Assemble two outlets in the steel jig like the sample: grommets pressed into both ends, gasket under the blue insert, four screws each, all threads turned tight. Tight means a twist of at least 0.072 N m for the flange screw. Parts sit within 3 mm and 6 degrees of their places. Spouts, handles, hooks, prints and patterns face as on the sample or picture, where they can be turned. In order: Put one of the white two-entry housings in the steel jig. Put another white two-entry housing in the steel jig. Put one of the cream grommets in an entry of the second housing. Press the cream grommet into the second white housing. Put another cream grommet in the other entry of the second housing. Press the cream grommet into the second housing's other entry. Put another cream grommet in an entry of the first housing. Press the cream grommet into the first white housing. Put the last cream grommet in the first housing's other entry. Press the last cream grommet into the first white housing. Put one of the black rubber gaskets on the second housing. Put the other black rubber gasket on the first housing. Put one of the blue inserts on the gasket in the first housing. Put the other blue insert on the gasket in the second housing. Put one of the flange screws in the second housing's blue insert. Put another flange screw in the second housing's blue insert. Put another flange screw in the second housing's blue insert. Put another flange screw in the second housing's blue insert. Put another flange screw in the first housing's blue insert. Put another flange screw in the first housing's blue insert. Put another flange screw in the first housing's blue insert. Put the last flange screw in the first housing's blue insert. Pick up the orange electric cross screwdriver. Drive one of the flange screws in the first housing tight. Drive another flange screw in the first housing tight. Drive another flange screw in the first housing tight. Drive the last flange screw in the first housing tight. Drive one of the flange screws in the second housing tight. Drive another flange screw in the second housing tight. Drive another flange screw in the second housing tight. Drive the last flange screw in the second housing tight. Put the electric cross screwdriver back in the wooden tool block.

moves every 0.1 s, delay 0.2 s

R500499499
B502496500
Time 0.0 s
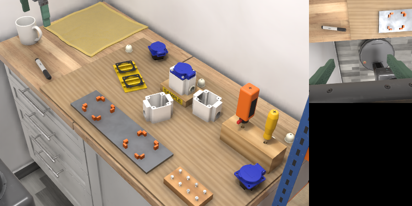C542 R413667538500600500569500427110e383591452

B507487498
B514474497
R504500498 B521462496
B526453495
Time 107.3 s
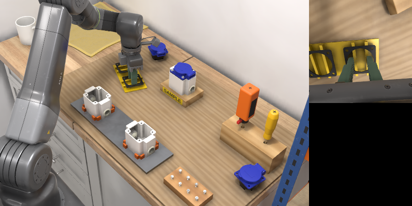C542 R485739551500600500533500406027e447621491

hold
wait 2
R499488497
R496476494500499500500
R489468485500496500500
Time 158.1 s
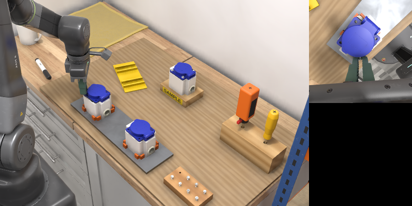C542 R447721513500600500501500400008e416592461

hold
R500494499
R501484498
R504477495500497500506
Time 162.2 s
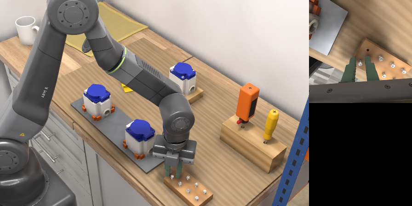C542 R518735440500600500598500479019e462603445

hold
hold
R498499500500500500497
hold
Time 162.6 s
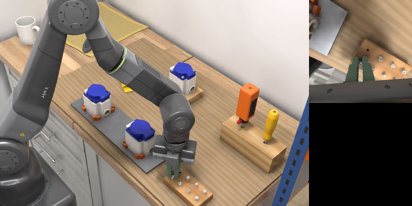C542 R518735440500600500598500479008e462603445

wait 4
R498499501
hold
hold
hold
R499487500
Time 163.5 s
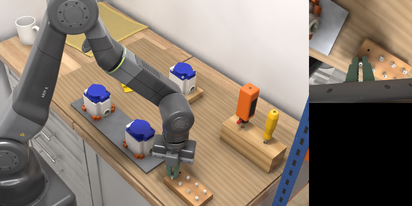C542 R518735440500600500598500479008e461603445

R498473501
R494461506
R489456513
R482462525
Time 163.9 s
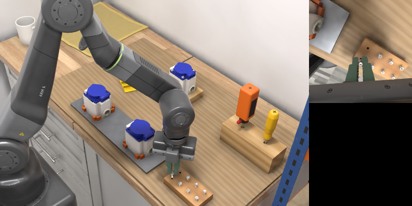C542 R518729440500600500598500479008e457601444

R475473534
R470484541
R468490543
R468493543
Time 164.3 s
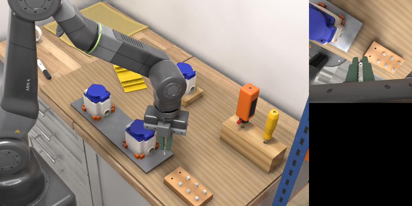C542 R511714450500600500598500479008e442594445

R468494543501500500500
R468494544
R468495544
R469494544
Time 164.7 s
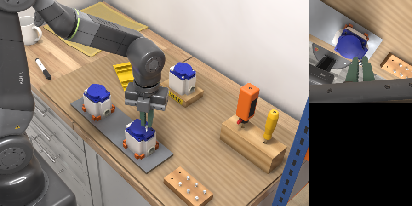C542 R498711468500600499598500479008e431592447

R468494544
R468494544
R468494544
R469494544
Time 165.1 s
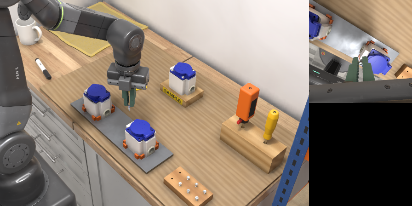C542 R484708487500600500598500478008e424591449

R469494544
R469495544
R470497543
R473509538
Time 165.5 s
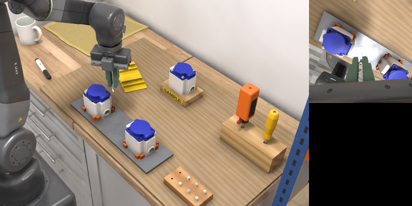C542 R472706503501600500598499479008e420591452

R477522532
R486528519
R495526507
R500515500
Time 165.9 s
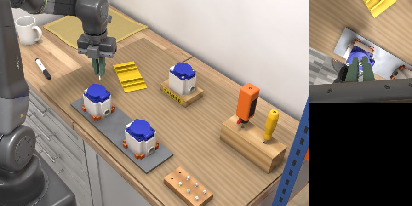C542 R459709522500600500598500479008e419593462

R500505499
hold
hold
hold
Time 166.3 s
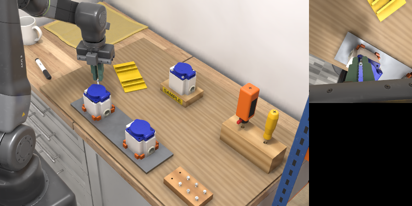C542 R458716524500600500598500479008e421594467

hold
R501500499
R502500499
hold
R500499499
hold
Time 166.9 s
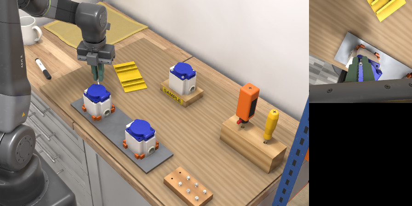C542 R458716524500600500598500479008e421595467

hold
R498502500
R496505501
R496507500
R498506499
hold
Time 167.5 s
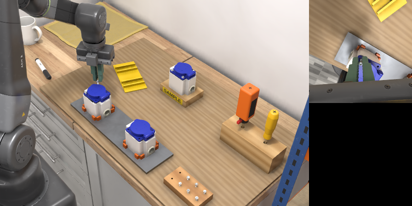C542 R457717524500600500598500479008e421595468

hold
hold
R501500499
R502500498
R502500498
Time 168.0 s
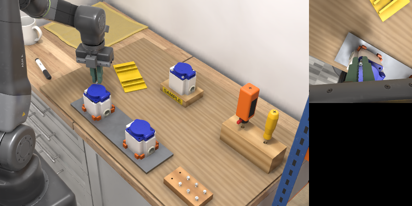C542 R457719524500600500598500479008e421595469

R502500497
hold
hold
hold
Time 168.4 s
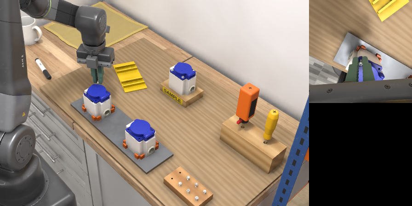C542 R458719524500600500598500479008e421595469

R500503499
R500506499
R500507499
hold
R500506499500500500504
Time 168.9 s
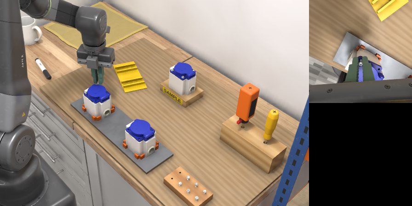C542 R458719524500600500598500479008e422595469

hold
hold
hold
hold
hold
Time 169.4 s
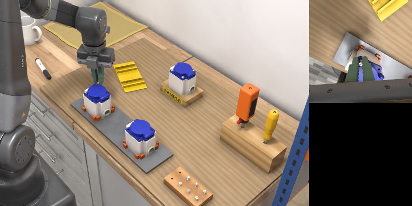C542 R458719524500600500598500478008e422595469

hold
R500504499
R500502500
R500501500
R499501500
hold
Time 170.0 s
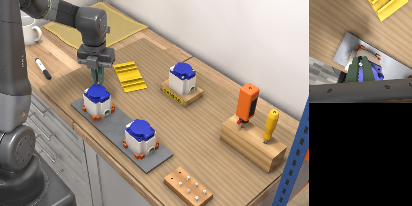C542 R458719524500600500598500478008e422595469

R499501499
hold
R499501498
R500501498
hold
R501501500
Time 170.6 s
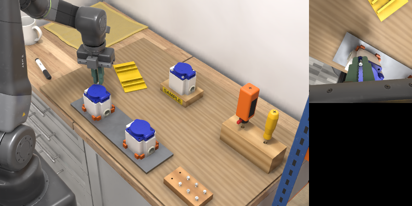C542 R458719524501600500598500479008e421595469

R500501500
hold
R499502499500500500500
R499504499
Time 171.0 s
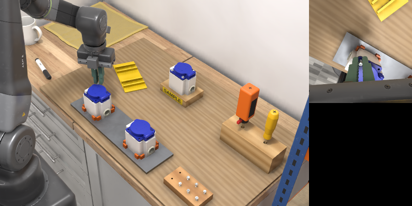C542 R458719524500600500598500478008e422595469

R499506499
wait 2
R500504500
R501502500
R500501500
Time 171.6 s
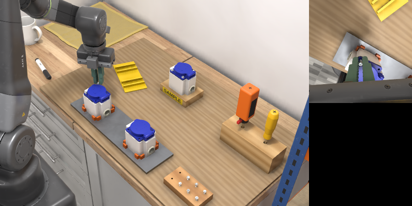C542 R458719524500600500598500478008e422595469

R499501500
R498501500
R498501499
R499501498
